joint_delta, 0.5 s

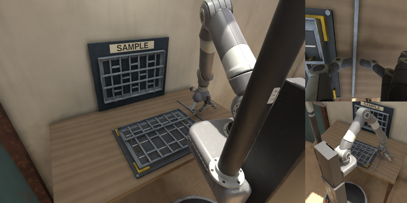R joints -10 45 -24 114 26 30 26, 539 -101 35, 1 -5 -100, 30 -95 5, 18, tips 0 -22 158, 30 124 158, 0 20 160, -30 125 157. Torso joints 809. Base. Camera -283 420 680, 82 -20 -53, -21 -98 3

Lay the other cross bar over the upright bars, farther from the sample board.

R502519509494510482501499t500500500i500501499m500500500r500500500 B500500500
